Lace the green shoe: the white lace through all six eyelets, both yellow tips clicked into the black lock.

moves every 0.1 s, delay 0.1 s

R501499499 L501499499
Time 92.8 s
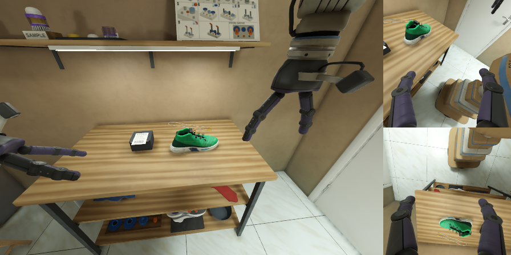C531 R549541312500600500402500480126t500426646i500574647e583479267 L434556303574558533558468425126t500575646i500426647e364523224 E489530

R501496499 L502495499e498505505
R502489499e499491501 L502488499e496509511
R502483499e500484501 L501483499e496507513
R501482499e500483501 L501482499e498504514
R501487499e499487502 L501485499e499506514
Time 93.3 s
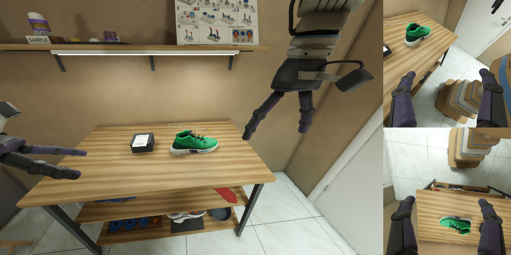C531 R549540312500600500402500480126t500426646i500574647e582480267 L434556304574558533558468425126t500575646i500426647e362531228 E489531

Le500511513
hold
hold
hold
hold
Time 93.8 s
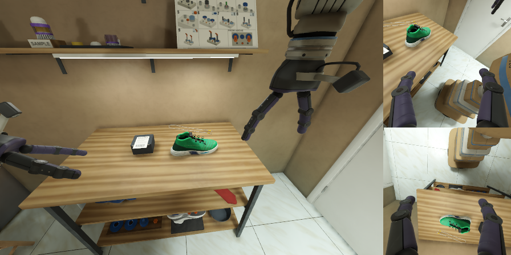C531 R549541313500600500402500480126t500426646i500574647e582479268 L434556304574558533558468425126t500575646i500426647e362536232 E489531

E502503
E513520
E529546
E541566
E541564
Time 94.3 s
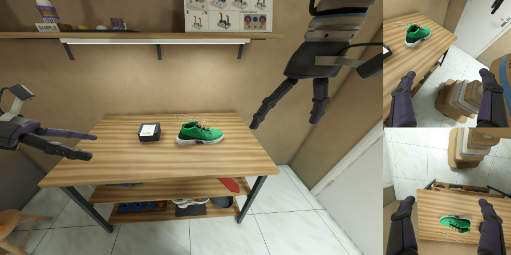C538 R555538310500600500401500488126t500426646i500574647e585476263 L440553309577558527553468421126t500575646i500426647e363534243 E493537

E527543
hold
hold
hold
hold
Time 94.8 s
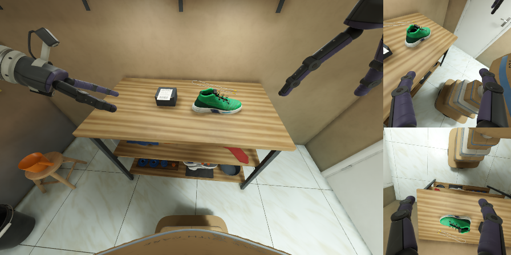C549 R564534304500600500400500500126t500426646i500574647e588473254 L450549318579558518543468415126t500575646i500426647e365530261 E500548

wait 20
R502503500500497500500t500506500i500493500 L502500499497497500500t500493500i500507500
R502508502500493500500t500512500i500488500 L504502499494494500500t500488500i500512500
R502515505500486499500t500511500i500489500e506504506 L506506500489490500500t500488500i500512500
R501521507501480499500t500509499i500490499e508505509 L507509501484485500500t500491500i500511500
R500528509501476499500t500507500i500489500e512509513 L508512502480481500500t500493500i500511500
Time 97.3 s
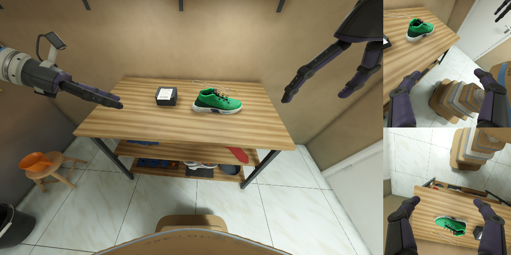C549 R565540306502600500401502484108t500437646i500562647e590474256 L451552318577560520552457426108t500562646i500438647e366530262 E500548

R499531511502473500500t500506500i500489500 L508514502478478500500t500495500i500511500
R497532512503471501500t500506500i500488500 L508515502476476500500t500495500i500511500
R494532512504471502500t500506500i500489498e518519523 L508515502477475499500t500494500i500511498
R492530511505472503500t500507500i500489494e519522523 L507515503478474499500t500493500i500511494
R490529510507473504500t500508500i500488488e519523521 L506515503479473499500t500492500i500512489
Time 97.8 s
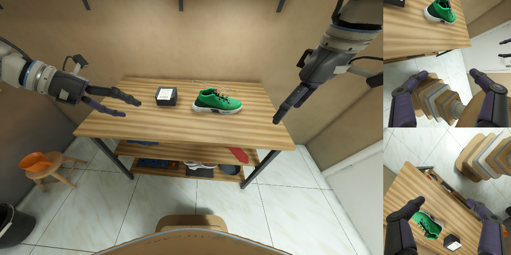C549 R562557313500600504422503437081t500447646i500545646e597480265 L455561320568569524573435478082t500553646i500455646e369530268 E500548

R487527509508473505500t500508499i500488486 L506515502479472498500t500492499i500513486
R485526509509474506500t500508495i500489489 L506514501480471498500t500492495i500511489
R484524508510475506500t500508492i500490494 L505515501481471497500t500492492i500510494
R484520507511477507500t500509489i500490498 L504514502482471496500t500492490i500502498
R483517506513478507500t500512488i500488500 L503513501482470496500t500488488i500505499
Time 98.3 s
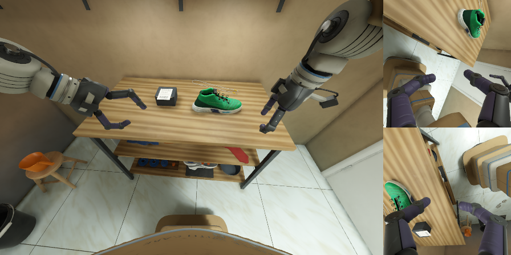C549 R553572319486598516461509408051t500460640i500527631e606491272 L457570322558576529564436542051t500540640i500472631e372530274 E500548

R484514506514480507500t500510492i500489500 L503512501484470496500t500490491
R485511505515481507500t500508495i500495500 L503512501485470495500t500492495i500503500
R486508505515483507500t500505499i500496500 L503512501486470494500t500495498
R488505504514487506500t500505500 L502509501489473495500t500501503i500502500e507493507
R491503503513490505500t500507500 L501507500491477496500t500500502i500511496e507489505
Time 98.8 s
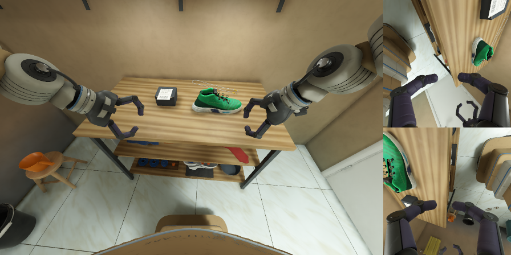C549 R544579323465588532493532405026t500473630i500516631e614500274 L458578324547581536521451584035t500527630i500476631e377530279 E500548

R494501501509493504500t500507500 L501504500494484497500t500497499i500501500
R496500501506496503500 L500502500496490498500t500496498i500498501
Rt500504500 L500501499
Rt500504500 L500500499500499499500i500497501
Rt500500499i500497499
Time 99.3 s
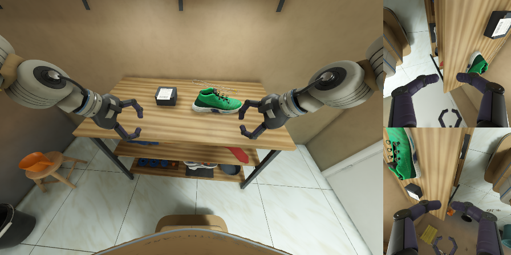C549 R541580324458582539500543410017t500482630i500515631e618505274 L458580324542582538500458591031t500525630i500477631e379527281 E500548

Rt500503498i500493497 L500498498
Rt500501500i500501500
Ri500502501
R500498498 L500498499
R500497498500499500500 L500497498
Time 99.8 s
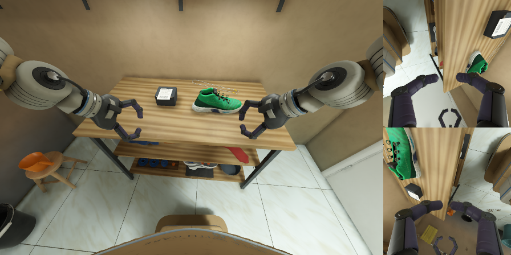C549 R541580324458582539499543410013t500484630i500514630e618505274 L458580324542582539500457590031t500525630i500476631e379528281 E500548

hold
hold
hold
B501499498
B504498492
B509496483
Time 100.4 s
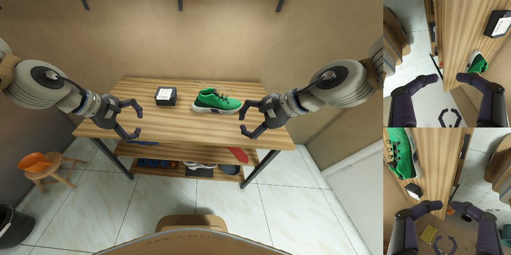C549 R541579324457582539500543410014t500484630i500515631e619505274 L458579324542582539500457590031t500525630i500476631e379527281 E500548

B514493473
B518491465
B522489458
B526486449
B530483441
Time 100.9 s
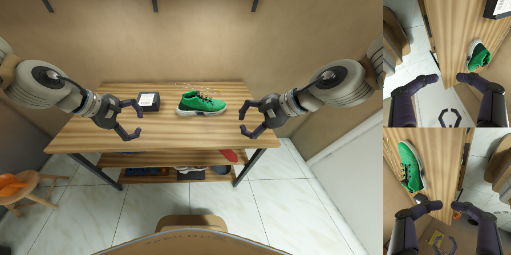C549 R541579324457582538500543410014t500484630i500515631e617505275 L458579324542582539500457590031t500525630i500476631e378527277 E500548

B533482435
B536480430
B538478426
B539478423
B540478422
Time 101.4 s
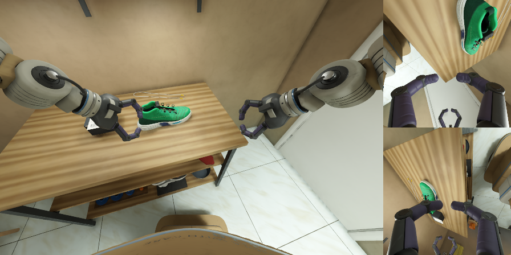C549 R541579324457582538500543410014t500484630i500515631e616505275 L458579324542582539500457590031t500525630i500476631e377527275 E500548

B541477420
B541476419
B540477420
B539478423
B538479427
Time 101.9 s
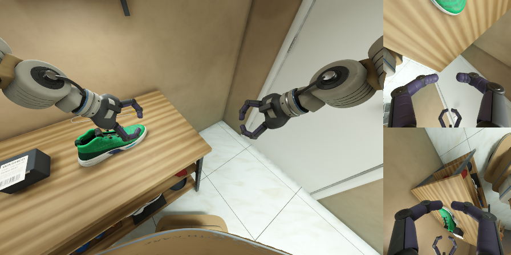C549 R541579324457582538500542409014t500484630i500515631e616505274 L458579324542582539500458591031t500525630i500476631e376527275 E500548

B537480429
B532482436
B529483441
B527485448
B523488456
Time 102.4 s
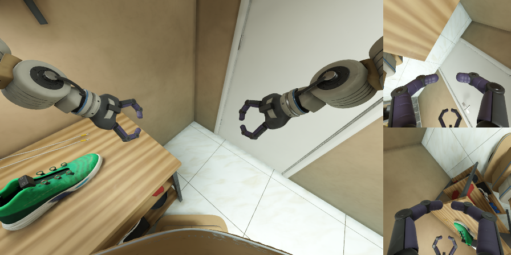C549 R541579324457582538500543410014t500484630i500515631e617505274 L458579324542582539500457590031t500525630i500476631e377527277 E500548

B520490462
B515493472
B510495481
B505497489
hold
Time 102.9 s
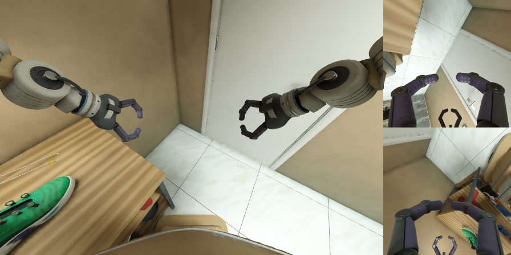C549 R541579324457582538500543410014t500484630i500515631e618505273 L458579324542582539500457590031t500525630i500476631e378527280 E500548

hold
hold
hold
hold
hold
